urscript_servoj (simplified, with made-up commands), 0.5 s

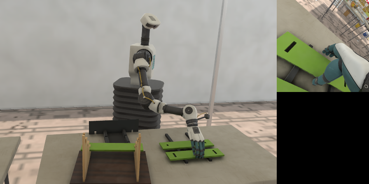R joints 18 42 70 10 -67 55, 456 -634 38, 0 0 -100, 46 -89 0, 89, tips 15 -5 124, 21 99 126, 4 99 125, -13 99 122, -28 100 105. Torso joints 360. Base. Camera 403 -1986 746, -21 94 -28, 97 23 5
servoj([0.3136, 0.7331, 1.2159, 0.1786, -1.1768, 0.9634])
rq_move(17)
set_thumb([0.015, -0.005, 0.124])
set_index([0.021, 0.099, 0.126])
set_middle([0.004, 0.099, 0.125])
set_ring([-0.013, 0.099, 0.122])
set_little([-0.028, 0.100, 0.105])
set_torso([0.360])
set_base([0.000, 0.000, 0.0000])

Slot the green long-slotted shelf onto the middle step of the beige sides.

servoj([0.3220, 0.7127, 1.1724, 0.1587, -1.1408, 0.9591])
set_thumb([0.014, -0.006, 0.125])
set_middle([0.004, 0.099, 0.126])
set_base([0.000, 0.000, 0.0001])
